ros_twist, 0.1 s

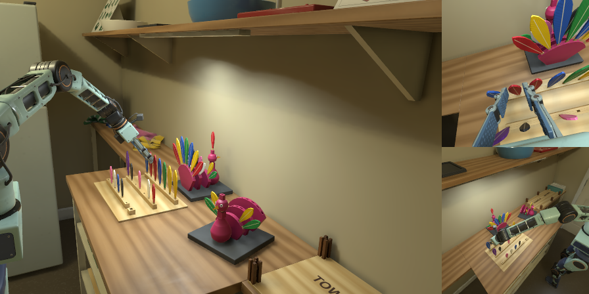R 575 554 972, 59 2 -81, 3 -100 0, 39. Base. Camera 136 -848 1436, 48 84 -27, 87 -49 3

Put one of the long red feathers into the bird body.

twist: {linear: {x: 0.001, y: 0.000, z: 0.006}, angular: {x: 0.04, y: 0.04, z: 0.00}}
gripper: {position: 0.000}
cmd_vel: {linear: {x: 0.000, y: 0.000}, angular: {z: 0.00}}
